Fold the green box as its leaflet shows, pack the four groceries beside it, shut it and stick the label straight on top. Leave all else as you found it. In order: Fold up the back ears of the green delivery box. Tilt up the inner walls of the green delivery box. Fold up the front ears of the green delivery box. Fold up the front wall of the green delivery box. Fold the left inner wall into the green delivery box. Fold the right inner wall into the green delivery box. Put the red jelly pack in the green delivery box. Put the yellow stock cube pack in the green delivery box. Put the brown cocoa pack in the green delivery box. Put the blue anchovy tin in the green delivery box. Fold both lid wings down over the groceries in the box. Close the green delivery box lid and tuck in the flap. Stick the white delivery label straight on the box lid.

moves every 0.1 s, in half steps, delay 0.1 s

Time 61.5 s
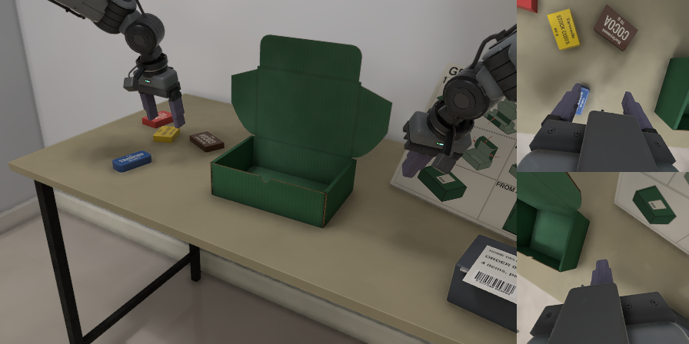C527 R569599447483585549598521498000e589497351 L447605523512598517582500443077e375504473

B526526446
B522522455
B514514472
hold
hold
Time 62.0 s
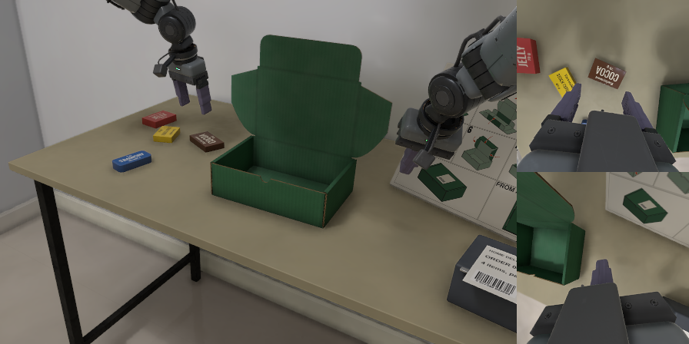C527 R569599450491585552596521482000e572497350 L460604545514598515572500431077e382504509

L481508520500498500500 B500500500
L461514554500496500500
L444516581500496500500
L435522584500494500500
L433524587500494500500
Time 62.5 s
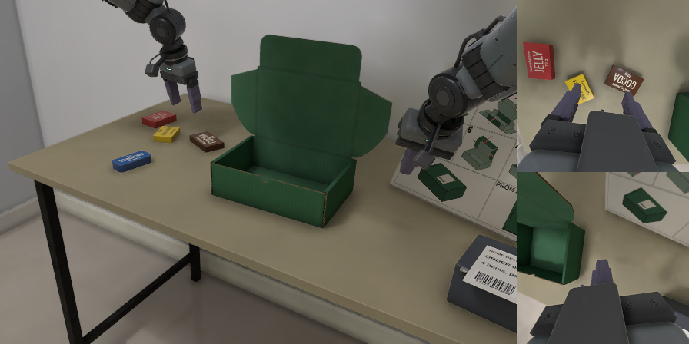C527 R569599450491585552596521483000e572497351 L451608556514598515574500433077e382502512

L434524591500494500500
L434524591500494500500
L433524585500494500500
L442520575500494500500
L455514559500494500500
